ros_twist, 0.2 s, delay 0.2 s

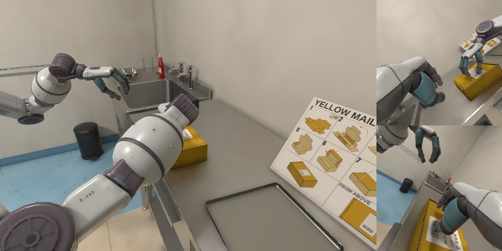R 808 4 110, 6 40 -92, 12 91 40, 41, tips 21 29 153, 30 90 154, 6 90 154. L 672 204 222, 52 -13 -85, -81 22 -53, 22, tips 21 -37 153, 30 -79 154, 6 -79 155. Base. Camera 579 -737 523, 36 81 -46, 91 -41 -2

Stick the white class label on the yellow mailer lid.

right_twist: {linear: {x: -0.005, y: -0.063, z: 0.000}, angular: {x: 0.00, y: 0.00, z: 0.00}}
right_gripper: {position: 0.052}
right_thumb: {thumb_x: -0.002, thumb_y: -0.007, thumb_z: -0.001}
right_index: {index_x: 0.000, index_y: 0.000, index_z: 0.000}
right_middle: {middle_x: 0.000, middle_y: 0.000, middle_z: 0.000}
left_twist: {linear: {x: 0.000, y: 0.000, z: 0.000}, angular: {x: 0.00, y: 0.00, z: 0.00}}
left_gripper: {position: 0.022}
left_thumb: {thumb_x: 0.000, thumb_y: 0.000, thumb_z: 0.000}
left_index: {index_x: 0.000, index_y: 0.000, index_z: 0.000}
left_middle: {middle_x: 0.000, middle_y: 0.000, middle_z: 0.000}
cmd_vel: {linear: {x: 0.000, y: 0.000}, angular: {z: 0.00}}
